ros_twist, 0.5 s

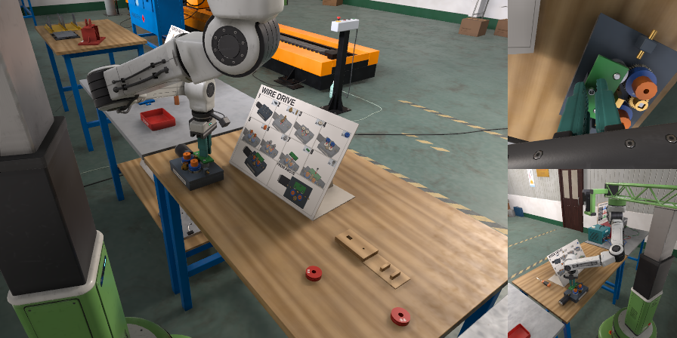R 279 445 82, -1 0 -100, -56 -83 0, 13. Base. Camera 205 -677 695, 18 83 -52, 98 -21 0

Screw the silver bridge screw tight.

twist: {linear: {x: 0.000, y: 0.001, z: 0.000}, angular: {x: 0.01, y: -0.02, z: 1.91}}
gripper: {position: 0.013}
cmd_vel: {linear: {x: 0.000, y: 0.000}, angular: {z: 0.000}}
